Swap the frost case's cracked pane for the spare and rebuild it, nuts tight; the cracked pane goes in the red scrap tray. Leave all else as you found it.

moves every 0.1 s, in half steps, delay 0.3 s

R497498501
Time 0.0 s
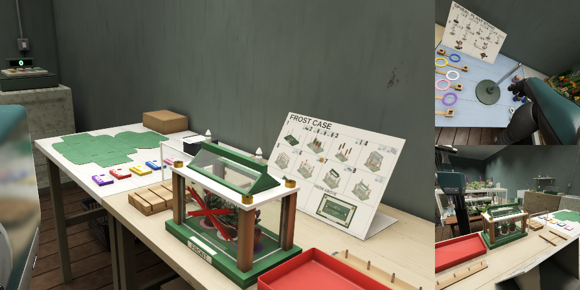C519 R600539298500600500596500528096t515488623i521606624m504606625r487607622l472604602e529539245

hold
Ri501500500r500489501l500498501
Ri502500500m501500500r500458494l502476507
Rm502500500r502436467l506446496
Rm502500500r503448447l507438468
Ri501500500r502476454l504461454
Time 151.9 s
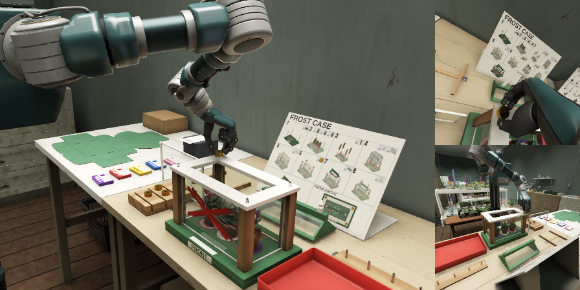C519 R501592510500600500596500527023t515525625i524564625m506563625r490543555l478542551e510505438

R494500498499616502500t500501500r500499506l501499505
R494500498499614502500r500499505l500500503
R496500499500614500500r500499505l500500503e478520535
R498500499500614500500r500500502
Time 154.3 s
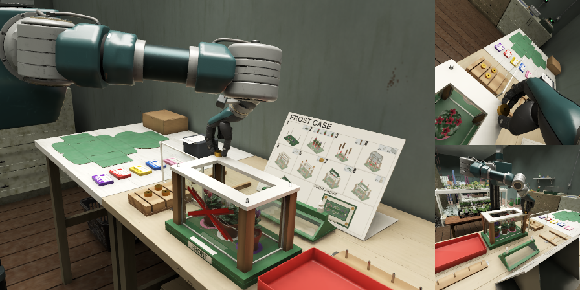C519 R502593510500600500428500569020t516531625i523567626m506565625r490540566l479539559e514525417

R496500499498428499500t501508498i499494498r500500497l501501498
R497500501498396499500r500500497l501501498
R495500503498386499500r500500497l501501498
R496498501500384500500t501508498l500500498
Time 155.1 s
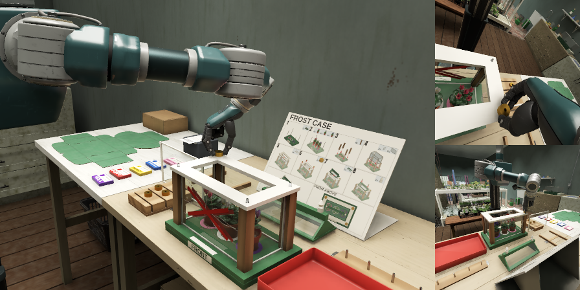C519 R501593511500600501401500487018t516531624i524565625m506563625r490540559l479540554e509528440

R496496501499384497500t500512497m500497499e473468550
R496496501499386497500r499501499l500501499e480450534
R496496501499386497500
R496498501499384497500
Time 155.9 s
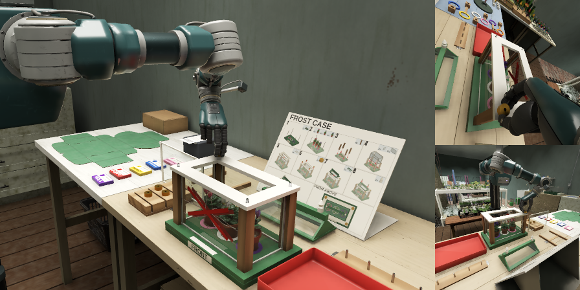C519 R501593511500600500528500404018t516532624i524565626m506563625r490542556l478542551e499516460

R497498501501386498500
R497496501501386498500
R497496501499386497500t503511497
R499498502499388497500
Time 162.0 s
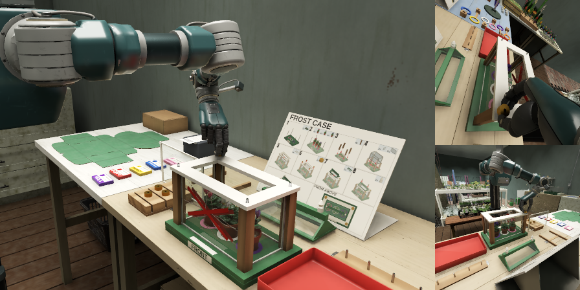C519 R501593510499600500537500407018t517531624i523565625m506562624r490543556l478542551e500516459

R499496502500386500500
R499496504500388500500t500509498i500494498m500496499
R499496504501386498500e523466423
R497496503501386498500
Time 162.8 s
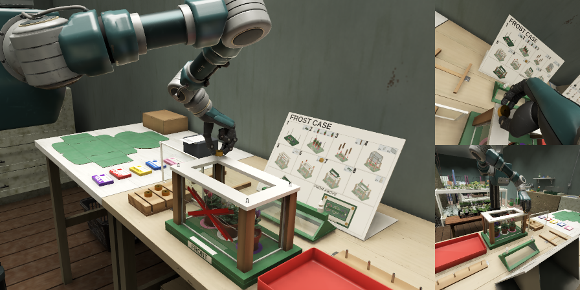C519 R501593510500600500586500552018t513530624i524563625m506562625r490543556l478542551e510500434

R497496501502592501500t499499500i500502500m500503500
R496498501502612501500t500499500i500503500m500503500
R496500501500616500500t501499499i500503500m500504500
R494500498500618500500t501498500i500503500r500499501l500499501e471530581
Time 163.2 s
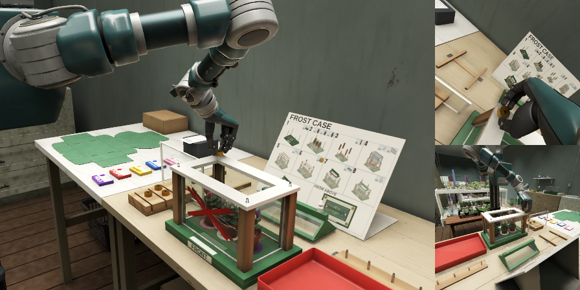C519 R501592511500600499578500563022t513527624i524564625m506563625r490543556l478542551e511501430

R495500496500618500500m500503500r500499502
R495500496499616502500i500502501m500502501r500498506l501498505
R495502496497616501500t501499501r500498505l500499503
R494502498497614501500r500499503l501499506
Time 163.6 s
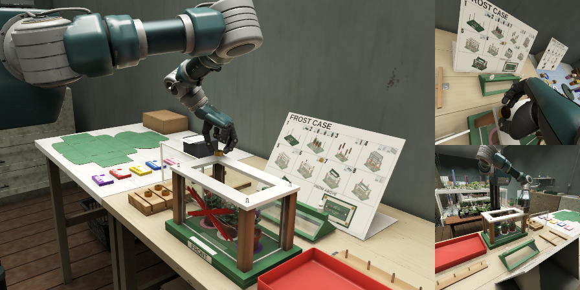C519 R501592511500600501599500484027t514526624i524567625m506568624r490543556l478542551e506507447

R494500498500614500500m501500500r500498503
R494498498500614500500r500499503l501499504e483514526
R496500499500612500500l500500502
R497498501500612500500r500500502
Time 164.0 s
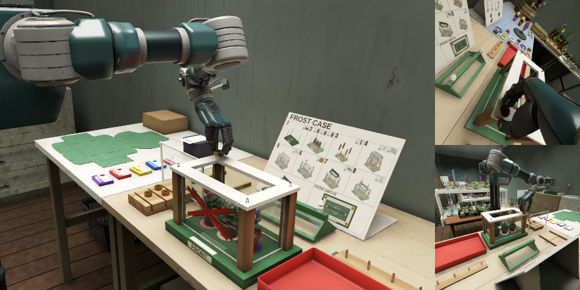C519 R501592511500600500551500414031t514524625i524569626m506570625r490540561l478540555e501516457

R497500497500614500500
R499500497502614501500r500501501
R499500497502612501500r500501501
R499500497500612500500
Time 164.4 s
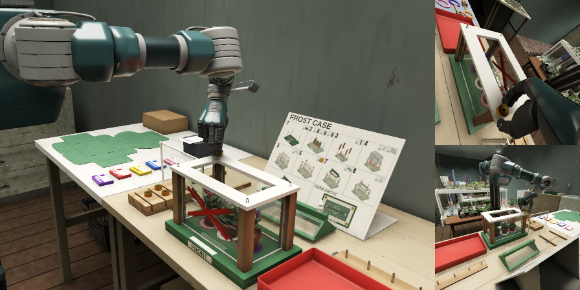C519 R500592511500600500468500405031t515524625i524569626m507569625r490539564l479539559e500521459

R496500499501614498500
R496500499503614499500
R496500499503614499500t500502500i500498500m500498500
R496500499502614501500t501506498i500497499m500498499
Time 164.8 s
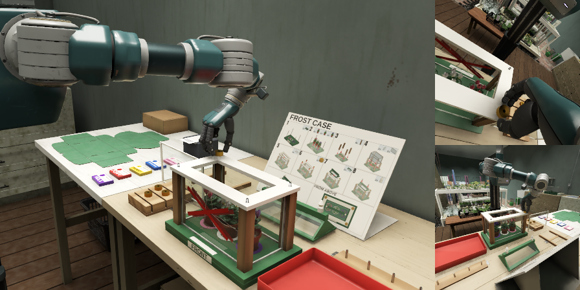C519 R501592511500600500408500462031t515524625i524569626m507569625r490540566l479539559e506525447

R496500501502606501500t500504500i500497500m500498500
R496500501503564499500t500505500i500494500m500495500
Ri500496500
Rt500504500i500494500m500495500
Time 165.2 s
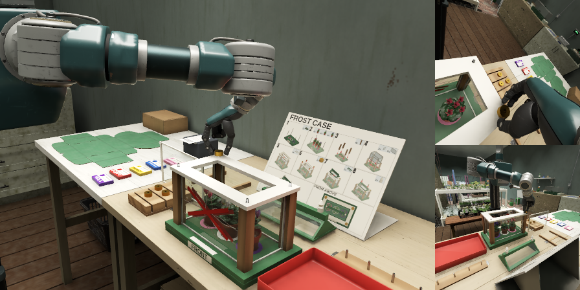C519 R501592510500600499411500546027t515526625i524568626m507568625r490540566l479539559e513524425

Rt500500499i500499500m500495500
Rm500495500
Rt500504499i499497499m500499499
R496500499500500500500t501510499i499495499m499498499r500500499l500500499
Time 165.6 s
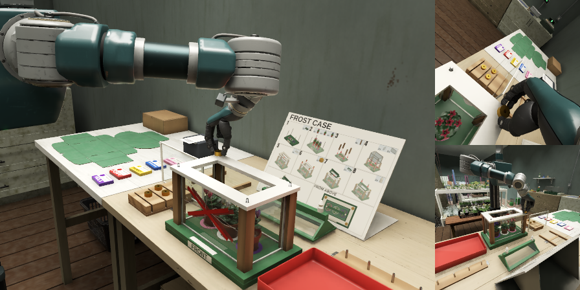C519 R501592511500600500427500569021t515528625i524563626m507564625r490540566l479539559e514523418

Ri499495499r500500497l501500497
R496500499500474500500t501513497i499493498m500496498
R496500501498428499500m500495498r500500497
R496500501498396499500t501512496m500494497r500500497l500500498
R494500500500388500500i499492498l500500498
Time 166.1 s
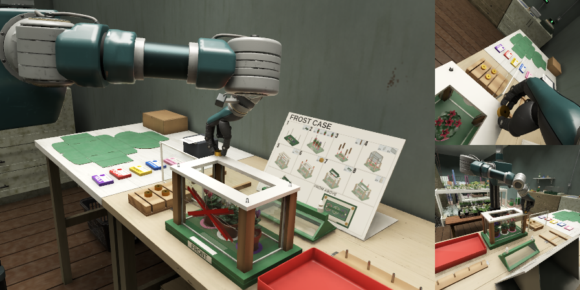C519 R501592511500600500427500569019t515529625i524562626m506562625r490540565l479539558e514523418

R494500498500386500500t500514496r500500497l500500498
R494498498498384499500t500516495i498491497m500494497r500500497l501501498
R494498498499384497500t500517495m500494498l500501498
R496498499499386497500r500501498l500501498
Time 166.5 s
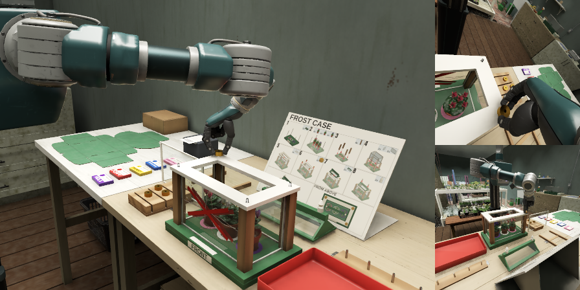C519 R501593511500600500400500509018t516529624i524562626m506562625r490540561l479539555e511526435

R496498499499386497500l500501498
R496498501499384497500
R496498501499384497500r499501499l500501499
R496498501499384497500e492462516
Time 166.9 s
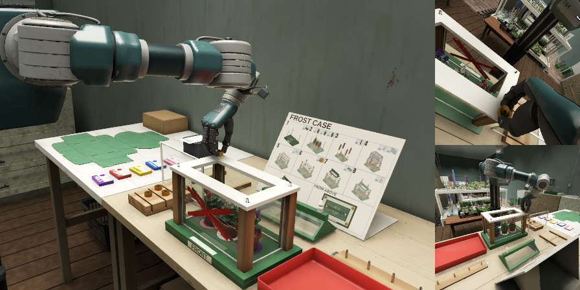C519 R501593510500600501428500430017t516529624i524561625m506561625r490540558l479540553e503525453

R497498501499386497500
R497498501499386497500t499516495r500501499
R497498501501384498500
R497498501501384498500
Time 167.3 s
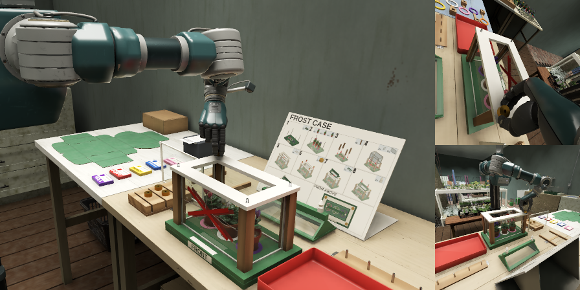C519 R501593510500600501506501400017t516530624i524562626m506562625r490541557l478542551e500519459

R497498501501384498500
R497498501498386499500
R497498501498386499500
R497498501500386500500e527468425
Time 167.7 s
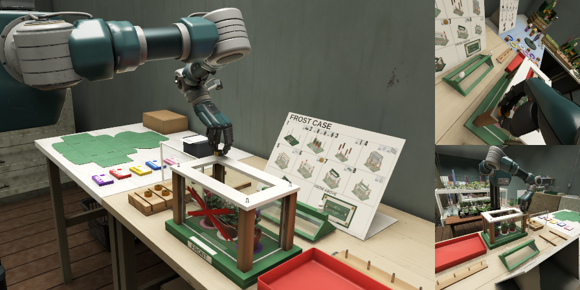C519 R501593510500600500580500440017t514530624i524562626m506562625r490542556l478542551e503510454

R497498501500386500500t502516495m500492496r500501499
R497498501501386498500
R497496501501408498500
R497492501502446501500
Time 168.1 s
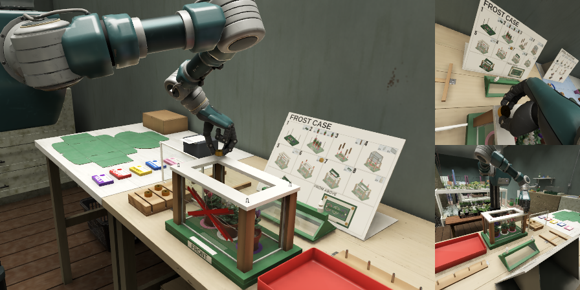C519 R501593510499600499598501522017t513530624i524562625m506562625r490542556l478542551e508502440

R499492502502478501500
R499494502500494500500
hold
hold
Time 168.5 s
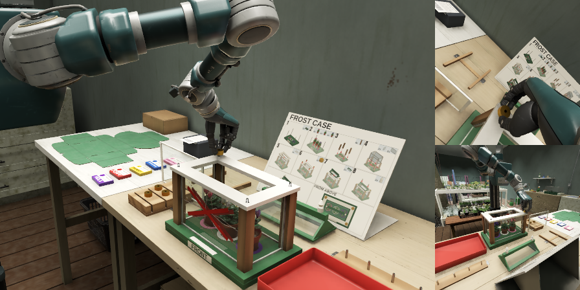C519 R501592510500600500564500577017t514530624i524561625m506562625r490543556l478542551e512499426

R496500499
R489488501500504500500
R478468503500510500500t503516495m500493497
R449464508500520500500
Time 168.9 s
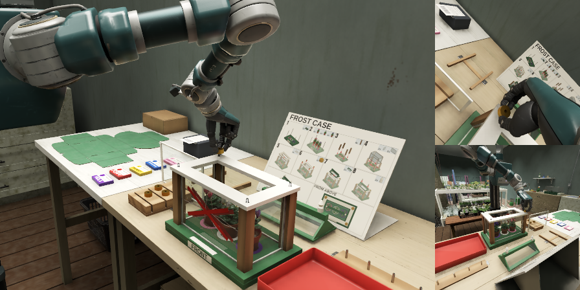C519 R501591511500600500561500579017t514530624i524561625m506562625r490543556l478542551e512498425

R413480515500536500500
R390498520500548500500
R385502523500550500500
R386504519500550500500
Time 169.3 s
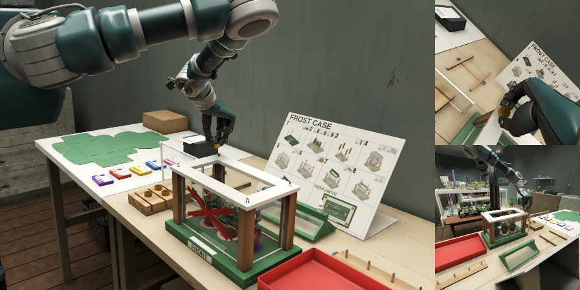C519 R496586511500600500567500574017t515530624i524562625m506562625r490543556l478542551e510496428

R389506518500550500500
R395520518500548500500
R406544515500542500500e438576591
R430572513500530500500
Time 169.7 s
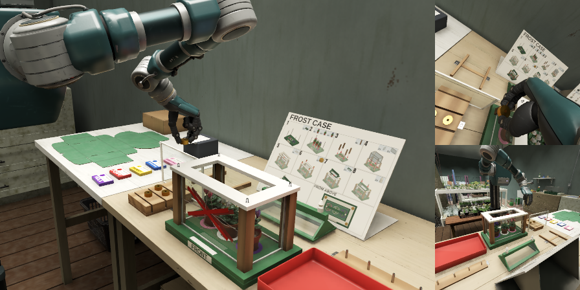C519 R473586516500600500589500545017t515530624i524562625m506562625r490543556l478542551e502499452

R462594506500516500500
R487606500500508500500e497662484
R497610497e506686456
R504614493e490652454
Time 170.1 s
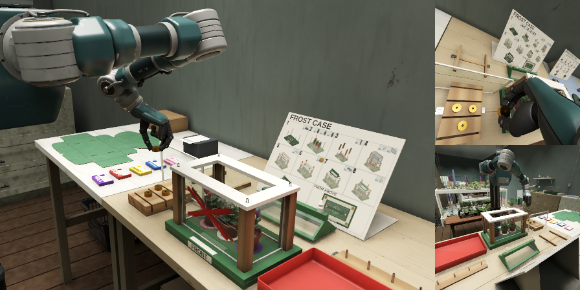C519 R453595519500600500599500516017t515530624i524562625m506562625r490543556l478542551e489514472

R501608498e480606466
R498592499t501516496e479576476
R498564499e484548484
R500534500t500508498i499495499m500496499
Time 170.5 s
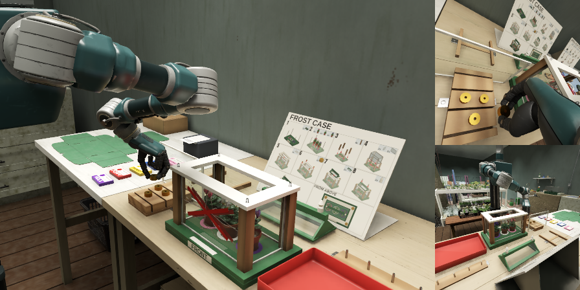C519 R452619519500600499599500512017t515530624i524562625m506562625r490543556l478542551e487545467

Rt500500499i500501500m500499500
Rt500499500m500501500
R498498499t501499500i500502500m500502500
Rt500499500i500502500m500503500
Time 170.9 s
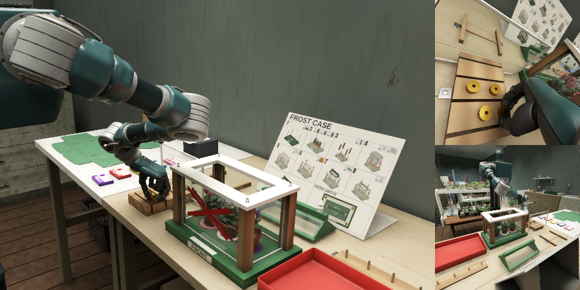C519 R451634519500600500599500512017t515530624i524562626m506562625r490543556l478542551e483557463

R498498499t500498500i500503500m500503500
Rt500494500i500508500m500507500r500499504l500498502
Rt500495500i500507500l501497503
Ri500504500r500498507l501498506
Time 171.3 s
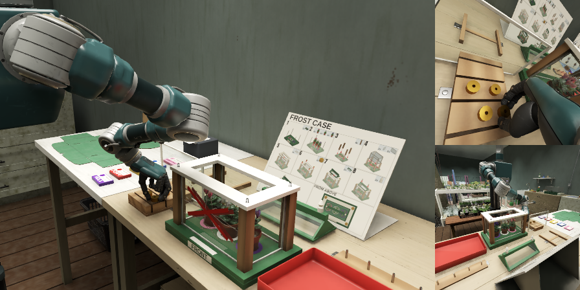C519 R451634519500600500599500512022t515527624i524564626m506564625r490543556l478542551e483557463

Rl500500504
Rr500500504l500500503
R501498498r500500502l500500502
Rr500500502
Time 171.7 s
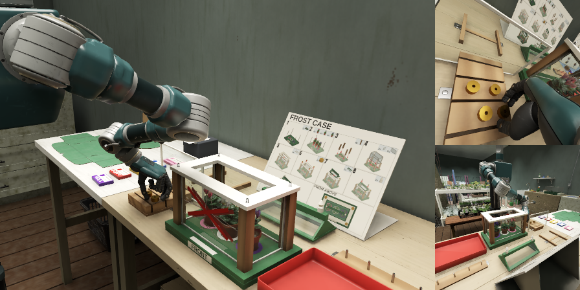C519 R451634519500600500599500512034t515522624i524571626m506571625r490542560l479539554e483557463

Rl500500502
Rr500500502
Rr500499501
R498496499
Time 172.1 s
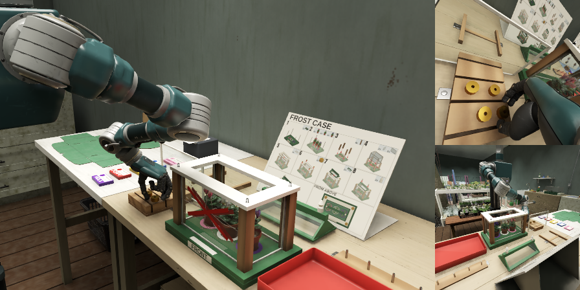C519 R452633519500600500599500512034t515522624i524571626m506571625r490541564l479539558e484557463

R498470499
R498438499e515460505
R498412499500496500500e522428516
R497400501500492500500e527420515
R498394499500488500500e527426509
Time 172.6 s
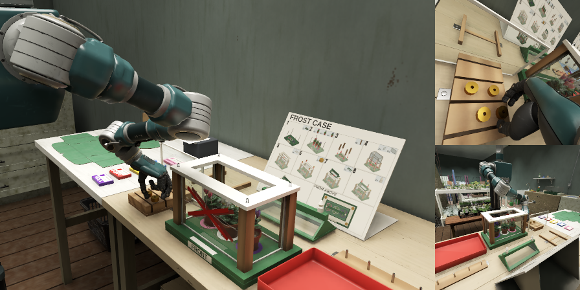C519 R452631519500600500599500512034t515522624i524571626m506571625r490540566l478539559e484556463

R499392497500486500500i500501500m500501500e527412507
R508396490498484499500e533406496
R520402479498482499500t500498500i500502500m500502500e543420472
R541422459500482500500
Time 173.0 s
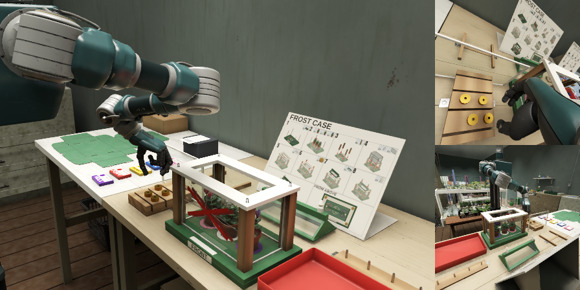C519 R452610519500600501598500518034t515522624i524571626m506571625r490540566l478539559e490540466

R560446440500482500500t500498500i500502500m500502500
R572472431498482499500t500498500i500502500m500502500
R577492429498484499500i500502500m500502500
R577500429500486500500t501497500i500503500m500503500
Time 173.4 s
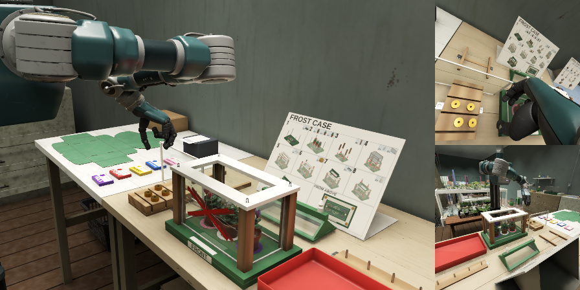C519 R457590514500600500595500530037t515521624i524573626m506573625r490540566l478539559e499522460

R575500428500486500500m500502500
R575498428498484499500t500496500i500503500m500503500
R575500426498484499500t500498500
R575500426500486500500t500497500i500503500m500503500
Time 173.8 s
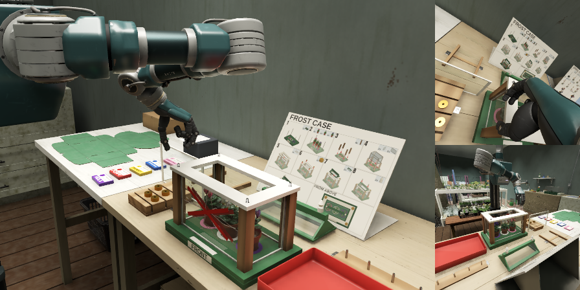C519 R474586499500600500591500542042t515519624i524575626m506575625r490540566l478539559e511515436

R575500426500486500500
R577498429501486498500t500497500i500503500m500503500
R574500430501486498500
R563504439498488499500t500497500i500502500m500502500
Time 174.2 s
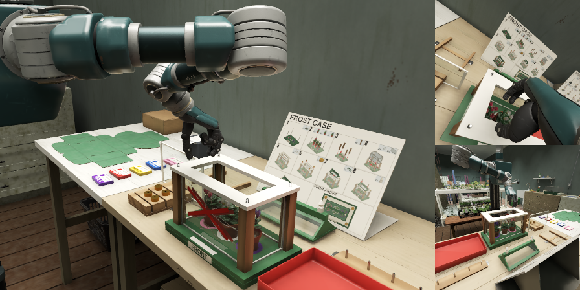C519 R491586483499600500585501552048t515516624i524578626m506579625r490540566l478539559e514511404

R549506453498490499500
R527504477m500501500
R506500494
hold
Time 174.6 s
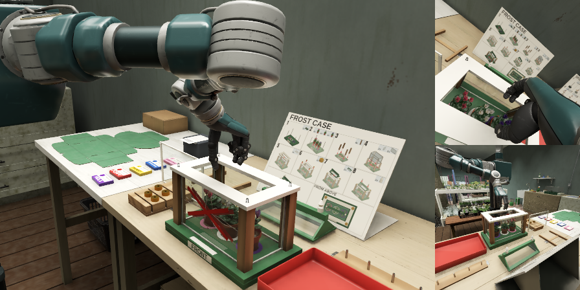C519 R507586468500600500579500561053t515513624i524581626m506581625r490540566l478539559e507512376

hold
hold
hold
B496502500
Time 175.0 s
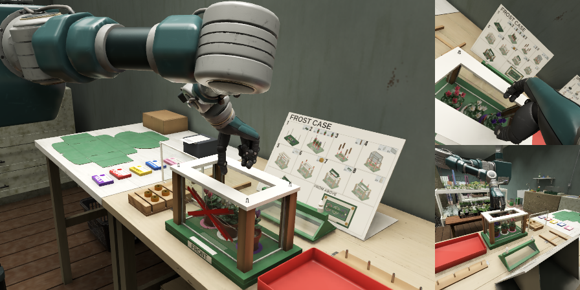C519 R511587465500600500578500563055t515512624i524581626m506582625r490540566l478539559e505512371

B486508502
B474515503
R487496500501498498500 B468519504
B473517503
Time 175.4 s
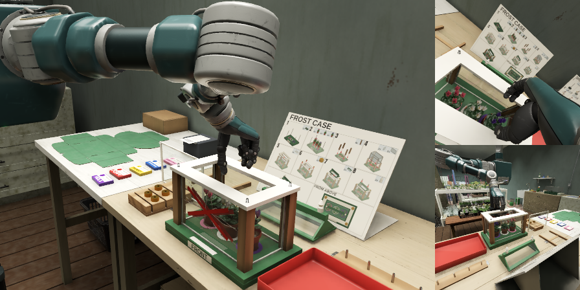C519 R511587465500600500578500563055t515512624i524582626m506582625r490540566l478539559e504512371

R497500501500500500500 B486509501
hold
hold
hold
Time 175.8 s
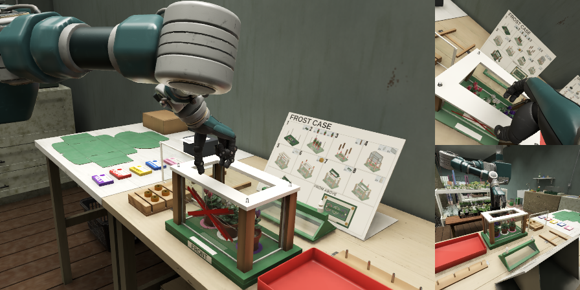C519 R495586464501600500577499564055t515512624i524582626m506582625r490540566l478539559e491512370

hold
hold
hold
hold
